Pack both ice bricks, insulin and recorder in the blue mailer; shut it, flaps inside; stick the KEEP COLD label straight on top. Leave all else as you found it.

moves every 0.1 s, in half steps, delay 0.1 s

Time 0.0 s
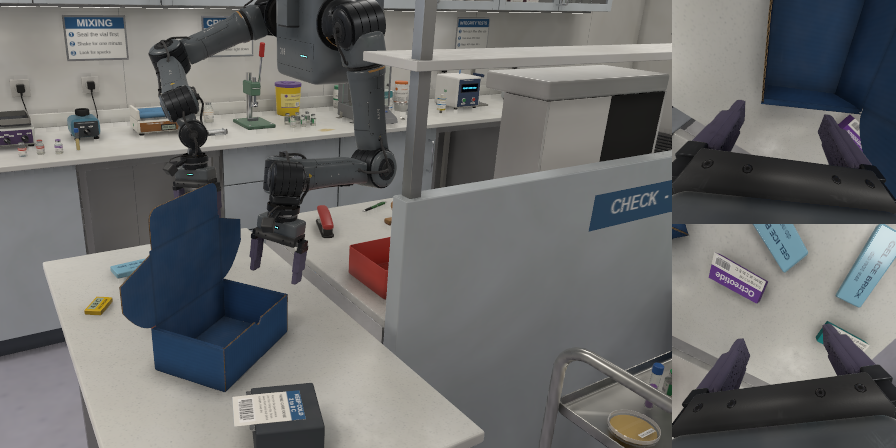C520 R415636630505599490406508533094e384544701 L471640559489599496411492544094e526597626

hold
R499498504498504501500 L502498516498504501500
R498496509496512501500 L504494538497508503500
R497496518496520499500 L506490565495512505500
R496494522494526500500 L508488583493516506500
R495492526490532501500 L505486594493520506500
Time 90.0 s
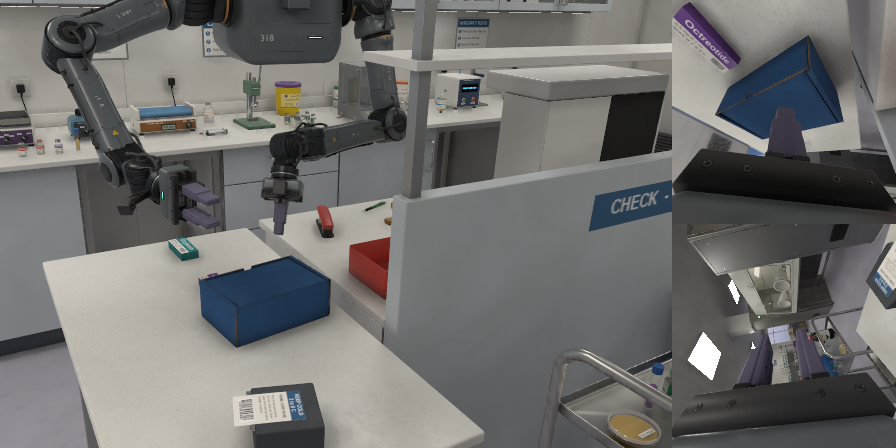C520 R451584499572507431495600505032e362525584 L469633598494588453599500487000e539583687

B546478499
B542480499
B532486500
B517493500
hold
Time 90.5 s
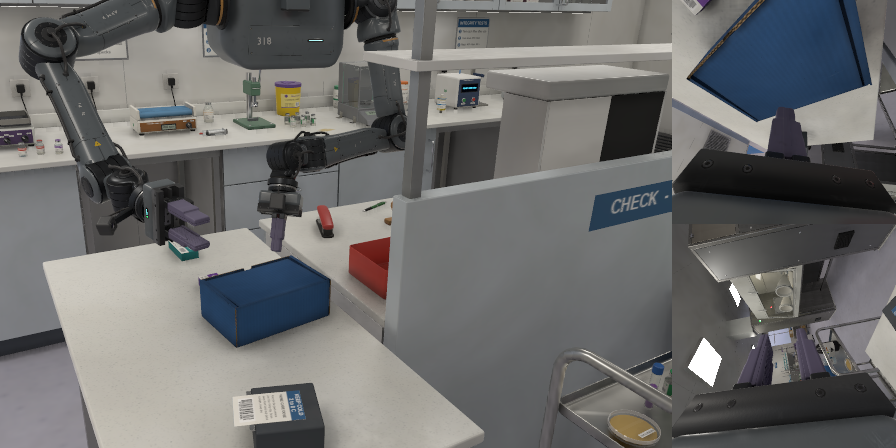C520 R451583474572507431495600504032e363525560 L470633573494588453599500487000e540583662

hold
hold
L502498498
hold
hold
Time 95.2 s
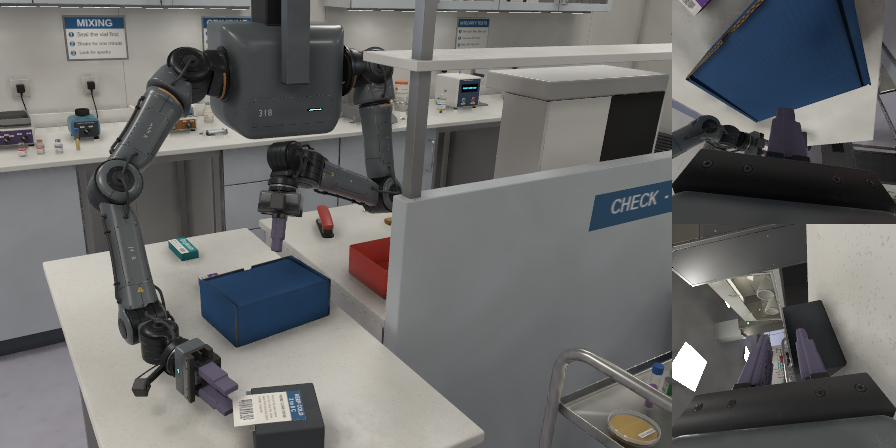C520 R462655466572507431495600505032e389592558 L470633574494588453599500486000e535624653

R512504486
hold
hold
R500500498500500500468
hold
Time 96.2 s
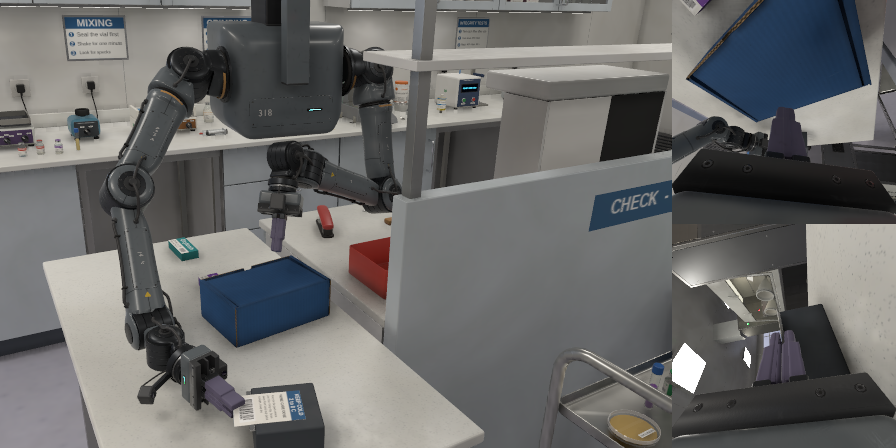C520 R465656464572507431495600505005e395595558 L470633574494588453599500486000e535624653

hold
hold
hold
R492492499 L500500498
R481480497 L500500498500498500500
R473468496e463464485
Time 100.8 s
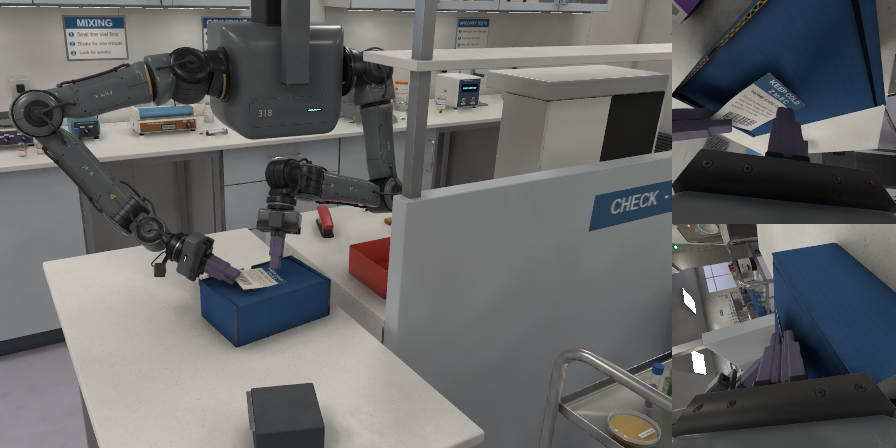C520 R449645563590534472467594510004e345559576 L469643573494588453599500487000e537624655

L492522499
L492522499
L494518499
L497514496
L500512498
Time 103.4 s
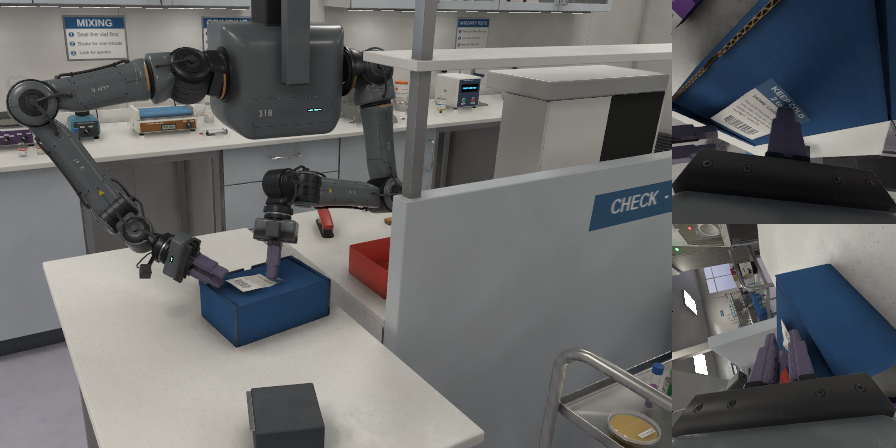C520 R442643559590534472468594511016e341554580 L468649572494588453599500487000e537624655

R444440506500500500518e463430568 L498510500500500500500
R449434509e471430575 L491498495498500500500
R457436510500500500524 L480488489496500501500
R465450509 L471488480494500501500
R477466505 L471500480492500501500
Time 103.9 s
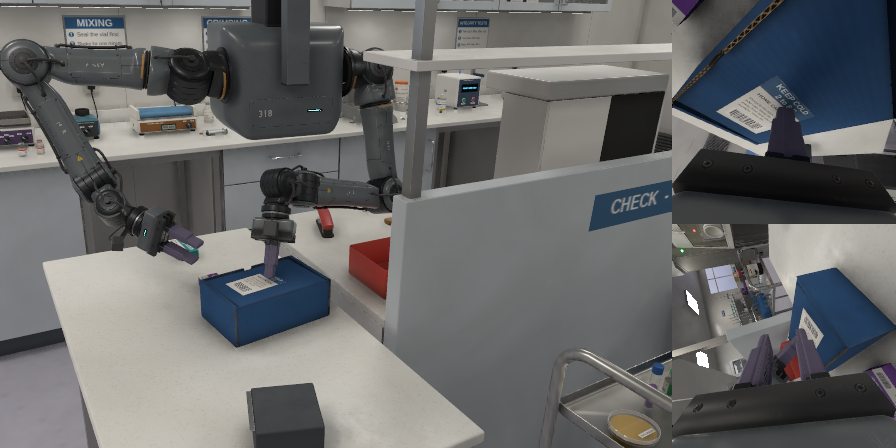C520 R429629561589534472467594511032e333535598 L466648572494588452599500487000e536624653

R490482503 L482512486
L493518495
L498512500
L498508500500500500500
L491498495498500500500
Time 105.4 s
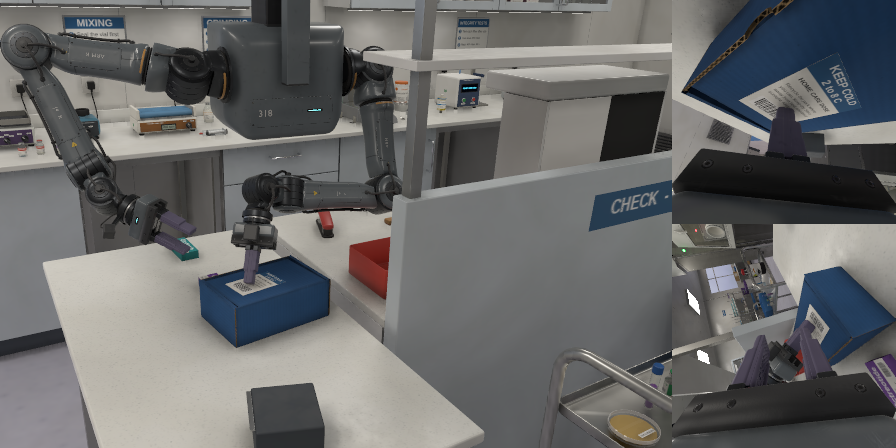C520 R425623561590534472467594511040e333530602 L456648564493582443599500487000e535619641

L475500479492500503500
L484512488496500501500
L493516495
L500512500
L502506502500500500500
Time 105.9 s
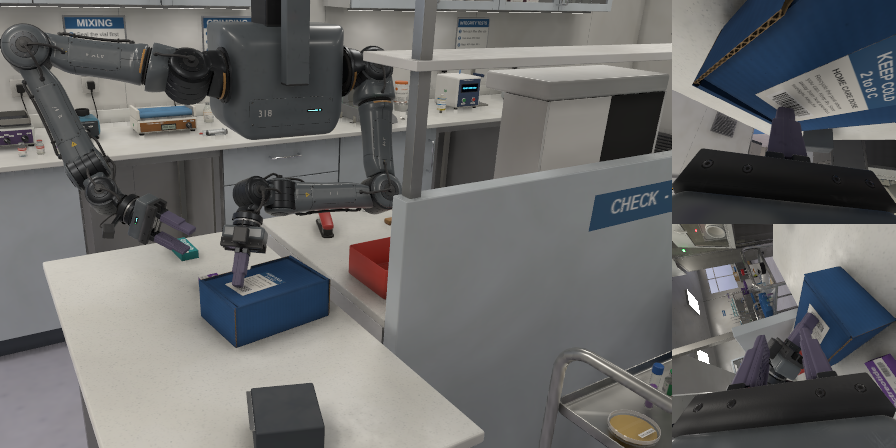C520 R425623561589535472467594511040e333530603 L450648560492579439599500487000e532617637

L503486504
L503460508500500500516
L502432516
L504420528500500500532
L505422536
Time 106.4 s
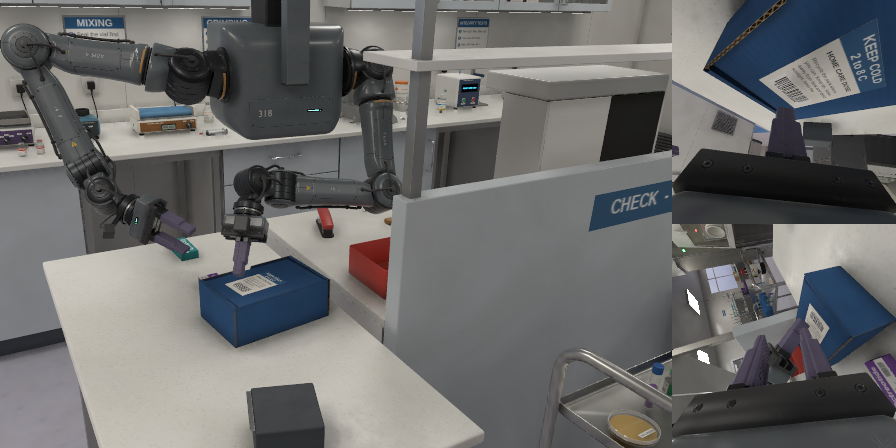C520 R425623561590534472467594511040e333530603 L450640561491579439599500487000e533617636

L505430536502500498531
L504446530
L503464520
L501482510
hold
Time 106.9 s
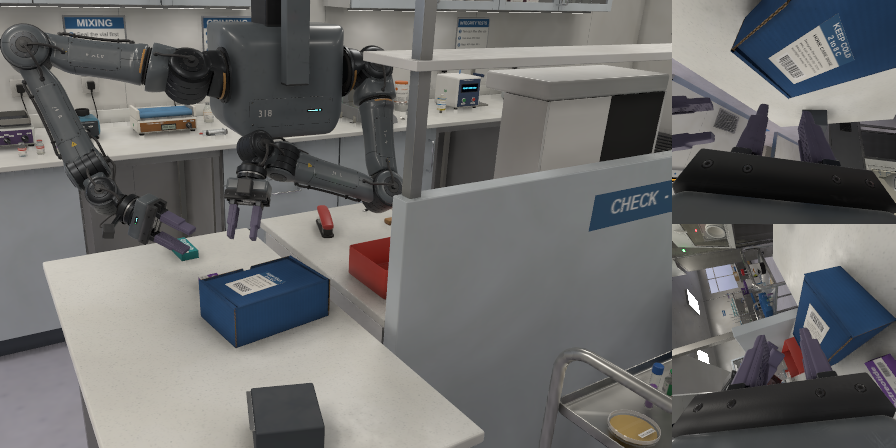C520 R425623561590535472467594511040e333530603 L452623570492579439599500486040e534615633

hold
hold
hold
hold
hold
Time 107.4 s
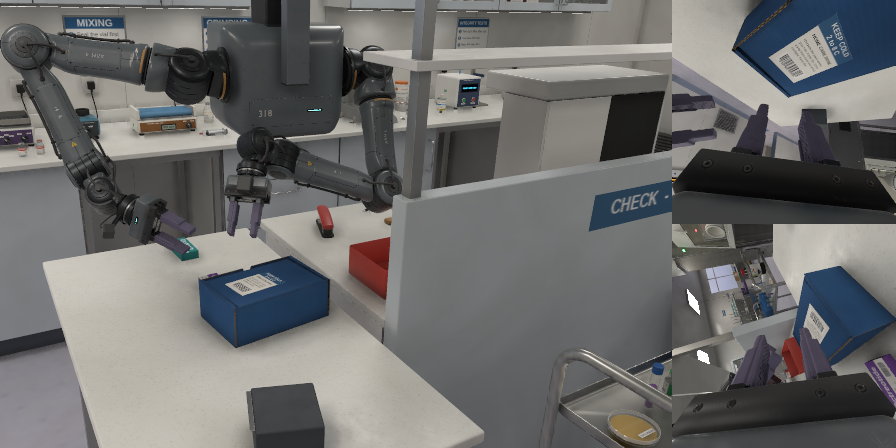C520 R425623562589535472467594511040e333530603 L452622570492579439599500486040e534614632

hold
hold
hold
hold
hold
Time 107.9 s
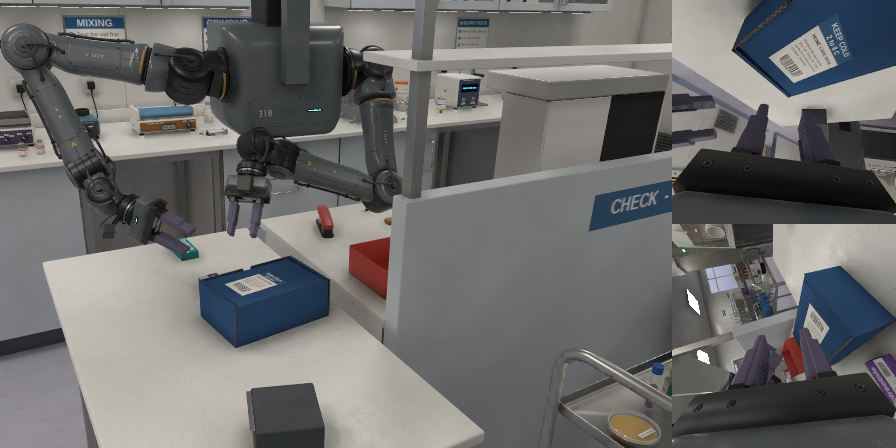C520 R425623562589535472467594511040e333530603 L451622570492579439599500486040e534614632

done
